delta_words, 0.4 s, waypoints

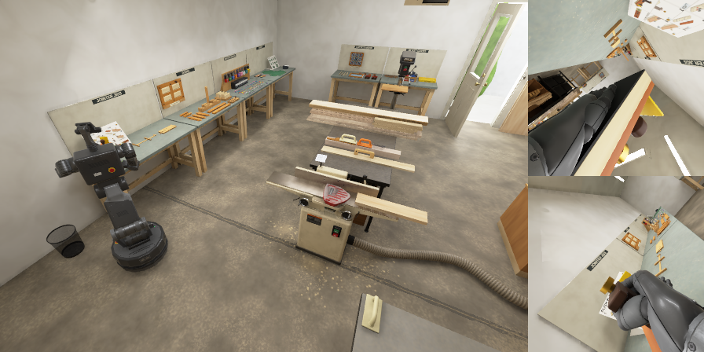R -1665 1124 2041, -87 -16 47, 49 -7 87, 0, tips 17 48 116, 21 53 124, 5 36 119, -11 42 119, -28 56 108. L -1648 1192 2159, 24 -88 40, -46 -47 -75, 30, tips 55 -104 74, 27 -144 97, 4 -153 102, -18 -145 98, -40 -122 85. Base. Camera 2289, -1 59 80, 100 1 0

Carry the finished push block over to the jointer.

R right 1 down 2 tipright 1t506530481i497472485m500496498r501499500l500499500 L right 1 up 4 near 1 tipaway 0 close 1t501501502i500501499r500500500l500501500 B498490496
